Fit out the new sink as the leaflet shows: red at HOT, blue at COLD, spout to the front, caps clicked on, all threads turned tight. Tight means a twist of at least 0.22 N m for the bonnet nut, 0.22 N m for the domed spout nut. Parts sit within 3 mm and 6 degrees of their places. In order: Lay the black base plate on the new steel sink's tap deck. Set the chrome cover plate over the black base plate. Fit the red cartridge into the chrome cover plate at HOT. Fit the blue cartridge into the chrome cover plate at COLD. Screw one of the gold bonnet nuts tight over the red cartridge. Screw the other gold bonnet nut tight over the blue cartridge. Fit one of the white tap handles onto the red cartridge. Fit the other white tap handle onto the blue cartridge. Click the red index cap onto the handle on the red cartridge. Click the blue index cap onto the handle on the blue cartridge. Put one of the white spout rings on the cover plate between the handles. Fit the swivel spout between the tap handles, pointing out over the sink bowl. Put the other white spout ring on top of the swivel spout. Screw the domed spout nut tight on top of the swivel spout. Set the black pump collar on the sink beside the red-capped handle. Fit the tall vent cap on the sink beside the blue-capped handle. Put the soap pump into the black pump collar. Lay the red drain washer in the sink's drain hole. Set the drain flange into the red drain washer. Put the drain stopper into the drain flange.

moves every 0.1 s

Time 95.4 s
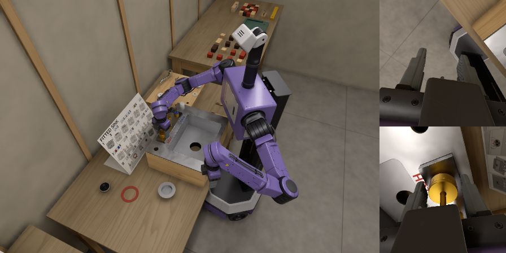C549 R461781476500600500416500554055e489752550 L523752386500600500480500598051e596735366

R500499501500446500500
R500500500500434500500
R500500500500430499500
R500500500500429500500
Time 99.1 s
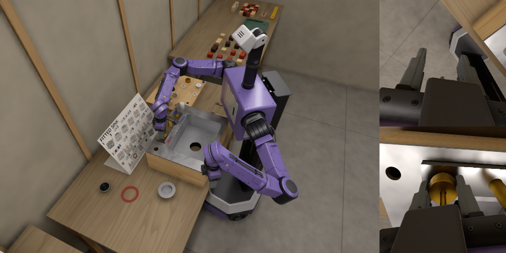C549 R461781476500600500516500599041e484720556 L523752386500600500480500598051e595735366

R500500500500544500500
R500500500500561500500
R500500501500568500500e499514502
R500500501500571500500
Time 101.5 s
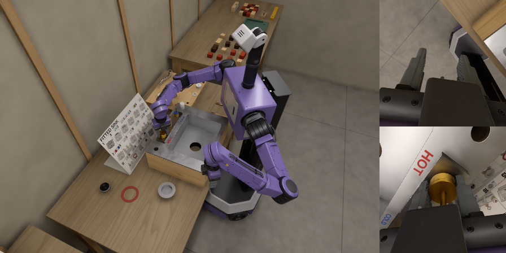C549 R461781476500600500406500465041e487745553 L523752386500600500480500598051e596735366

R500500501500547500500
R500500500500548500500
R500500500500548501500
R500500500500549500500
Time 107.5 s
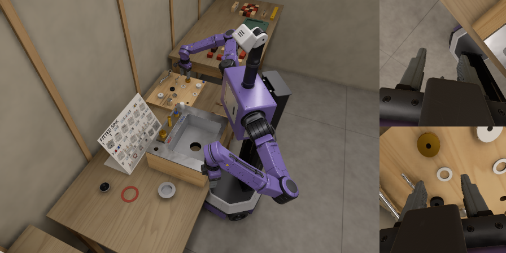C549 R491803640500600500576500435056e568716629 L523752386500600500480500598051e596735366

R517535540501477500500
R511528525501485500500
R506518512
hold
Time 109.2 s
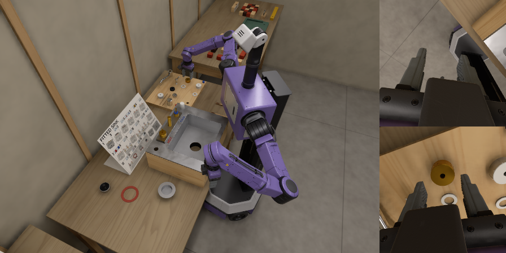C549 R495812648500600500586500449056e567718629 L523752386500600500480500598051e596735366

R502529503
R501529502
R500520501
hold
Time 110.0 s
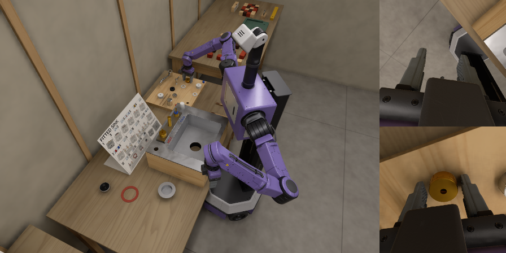C549 R495822649500600500586500449056e563721630 L523752386500600500480500598051e596735366

R500500500500500500460
R500500500500500500460
R500500500500500500490
R500494498500499500490
R499482493500497500490
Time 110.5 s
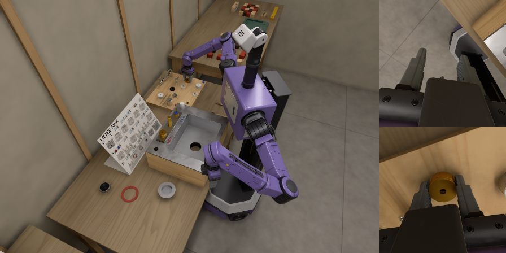C549 R495822649500600500586500449041e563721630 L523752386500600500480500598051e596735366

R498469482500493500500
R496460468500488500500e517484496
R494456454500484500500e514484496
R493458445500480500500e511484496
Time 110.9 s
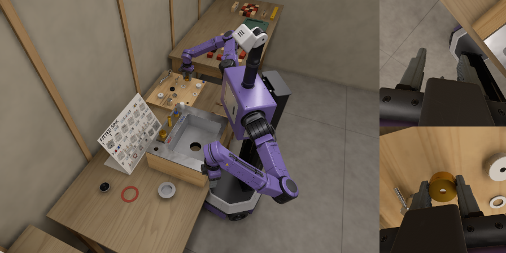C549 R494811641499600500591501459041e568717629 L523752386500600500480500598051e596735366

R492460440500478499500
R491463439500477499500
R491465437500477499500
R491467436499476500500
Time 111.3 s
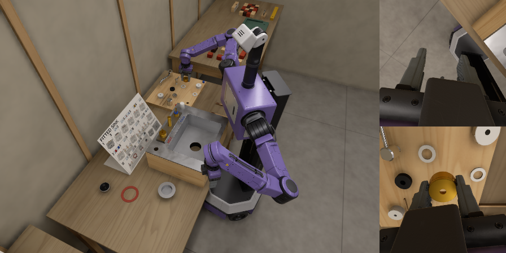C549 R492799622500600501598500482041e570714628 L523752386500600500480500598051e596735366

R491468435499476500500
R491468435499476500500
R491469435500476499500e477502504
R491470434500475499500
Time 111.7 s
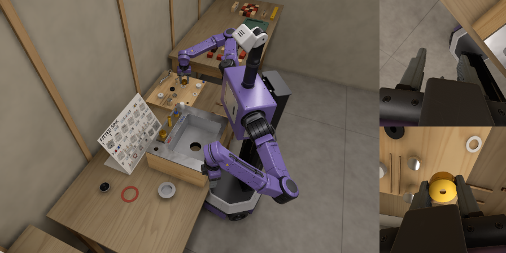C549 R489788601500600501600500508041e566714629 L523752386500600500480500598051e596735366

R491471434500475499500
R491471433499475500500
R491471434499476500500
R491471434499476500500
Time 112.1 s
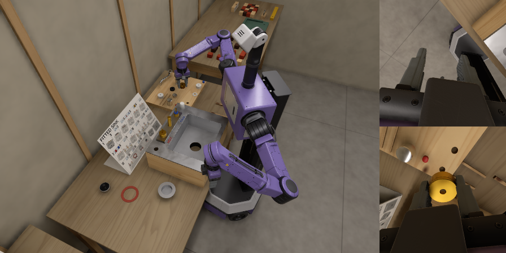C549 R486779580500600501594500535041e553718630 L523752386500600500480500598051e596735366

R490472434500476500500
R490473433500475500500
R490474433500475500500
R491474433499475500500e426526468
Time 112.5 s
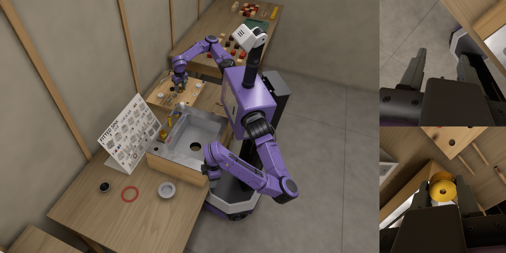C549 R483770559500600501581499559041e532726626 L523752386500600500480500598051e596735366

R491475433499475500500
R492476433499475500500
R491478433500476500500
R491480433500476500500
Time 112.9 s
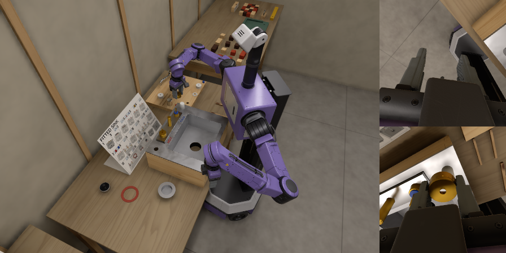C549 R481763537500600500561500579041e509731612 L523752386500600500480500598051e596735366

R492486439500478500500
R493494449499481500500
R495504464499486501500
R497514480e490510484
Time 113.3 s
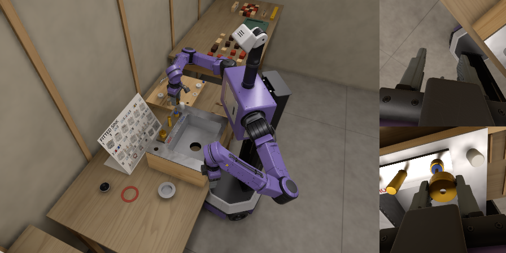C549 R479759519500600501542499591041e496729597 L523752386500600500480500598051e596735366

R499516492
R500512498
hold
hold
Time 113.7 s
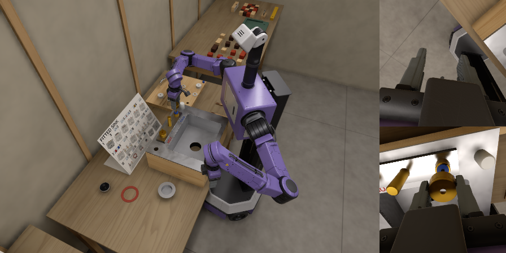C549 R478764517500600500540500592041e495732596 L523752386500600500480500598051e596735366

hold
R501502500
R501505500
R501506500
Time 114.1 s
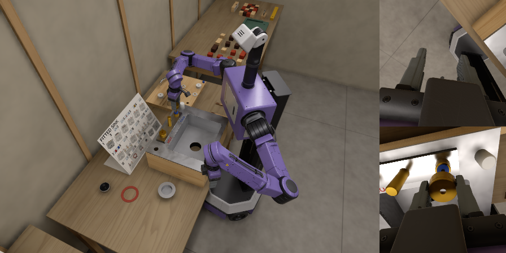C549 R479765517500600500540500592041e495733596 L523752386500600500480500598051e596735366

R501506500
R500506500
R500506500
R500506500
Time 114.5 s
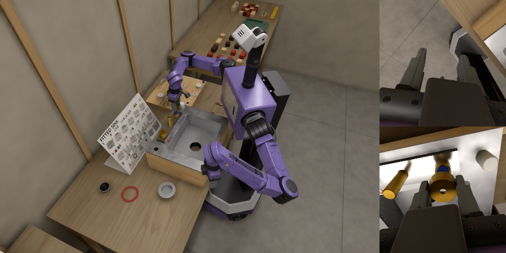C549 R479767517500600500540500592041e496734596 L523752386500600500480500598051e596735366

R500507500
R500513501
R500519501
R500523500
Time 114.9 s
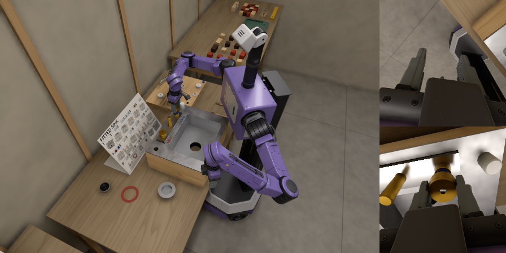C549 R479771517500600500540500592041e496735597 L523752386500600500480500598051e596735366

R500523500500501500500
R500519500500507500500
R501513500500515500500
R500508500500521500500e502512499
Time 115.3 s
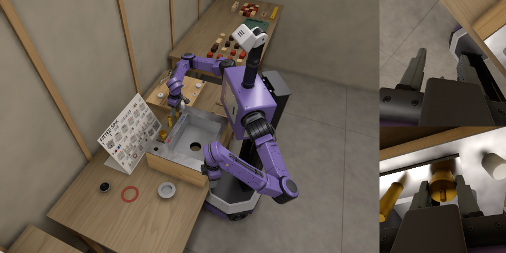C549 R479777517500600500548500588041e497739597 L523752386500600500480500598051e596735366

R500504500500524500500
R500502500500525500500
R500501500500524500500
R500500500500517500500
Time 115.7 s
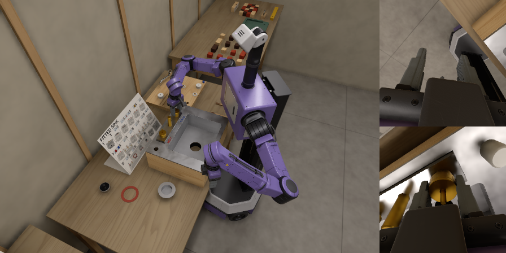C549 R478778517500600500570500572041e498742597 L523752386500600500480500598051e596735366

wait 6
R501500500
hold
hold
R501503500
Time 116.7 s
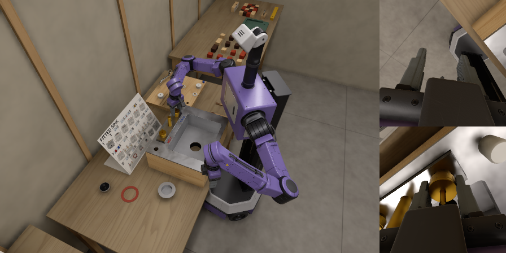C549 R479778517500600500573500568041e498742596 L523752386500600500480500598051e596735366

R501506500500504500500
R500506500500522500500
R500504500500542500500e502515497
R501502500500559500500e503519496
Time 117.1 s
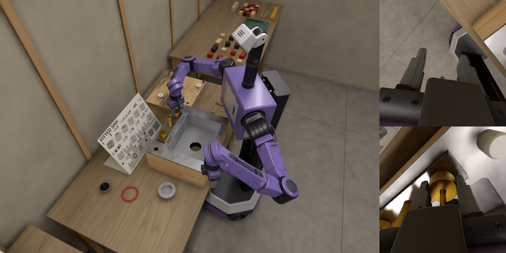C549 R479779517500600500584500554041e498744596 L523752386500600500480500598051e596735366

R501502500500567500500
R501502500500570500500
R501502501500570500500e502509498
R501502501500570500500e501503500
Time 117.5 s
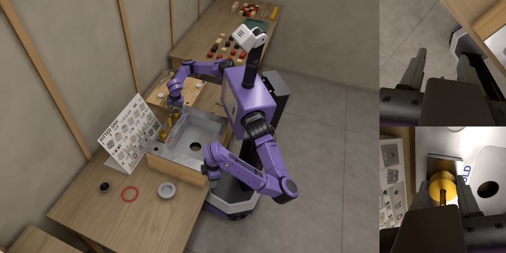C549 R478779517500600500599500483041e499749595 L523752386500600500480500598051e596735366

R502502501500570500500e501500501
R502502500500570500500e501501501
R502502500500570500500e501501501
R503502500500570500500e501501502
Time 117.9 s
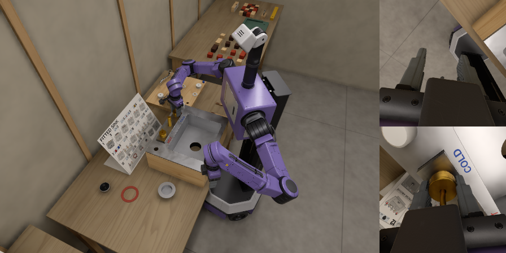C549 R478779517500600500559500419041e499749595 L523752386500600500480500598051e596735366

R503502500500571500500e501502500
R503502500500571500500e501502500
R503502500500570499500e501502500
R503502499500570499500e500501500
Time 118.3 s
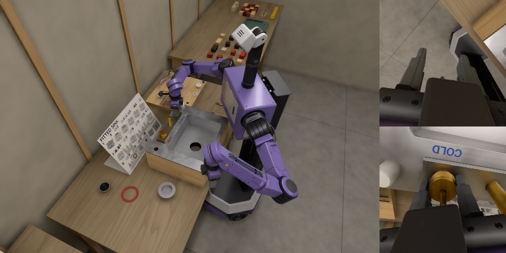C549 R478779517499600500486500401041e499749595 L523752386500600500480500598051e596735366

R503502499500570499500e500502500
R503502499500570500500e500503498
R503502498500570500500e501503501
R503502498500570500500e501502501
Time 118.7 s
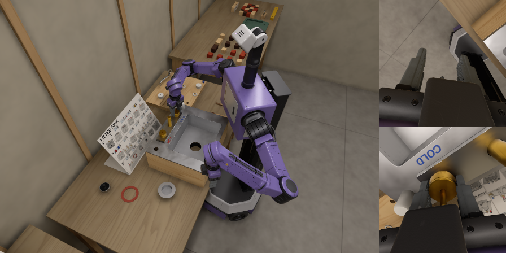C549 R478779518500600501421500439041e499749595 L523752386500600500480500598051e596735366

R502502498500570500500e501503500
R502502498500570500500e501504500
R502502498500569500500e501503500
R502502498500563500500
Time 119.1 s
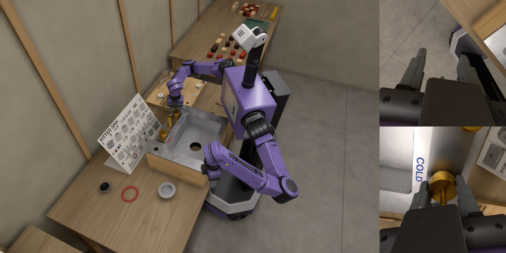C549 R478780518500600501401500511041e499749595 L523752386500600500480500598051e596735366

R501502498500554500500
R501502498500541500500
R501502498500529501500
R501502498500518501500
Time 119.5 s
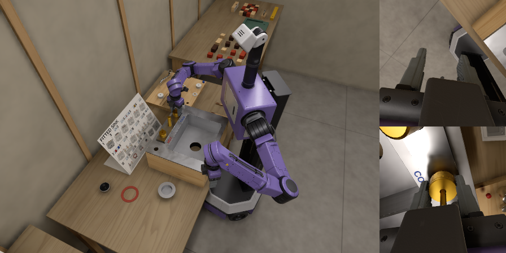C549 R479780518500600500419500559041e499752594 L523752386500600500480500598051e596735366

R501503498500509500513
hold
hold
hold
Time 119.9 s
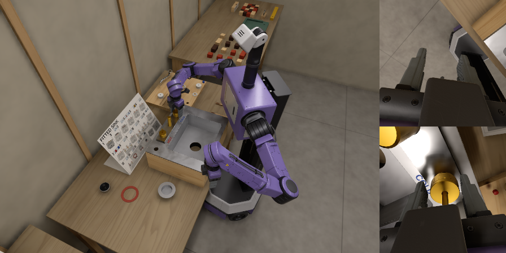C549 R479780517501600500424500565054e500753593 L523752386500600500480500598051e596735366

R500499501500496501500
R500499501500478501500
R500499500500456500500
R500500500500439500500
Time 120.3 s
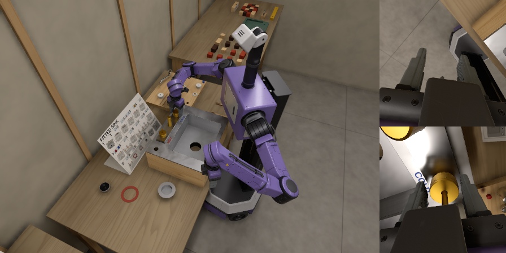C549 R479780517500600500413499549054e499751594 L523752386500600500480500598051e596735366

R500500500500432499500
R500500500500430499500
R500500500500429500500
R500500500500429500500
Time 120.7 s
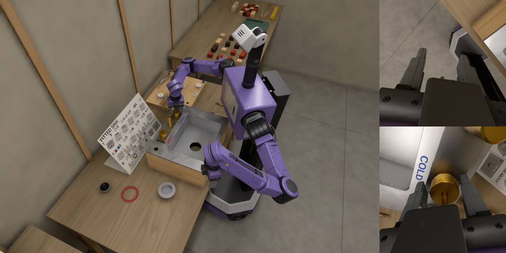C549 R479780517500600501403500476054e498745596 L523752386500600500480500598051e596735366

R500500500499428500500
R500500500500428499500
R500500500500428499500
R500500501500429500500e499487502
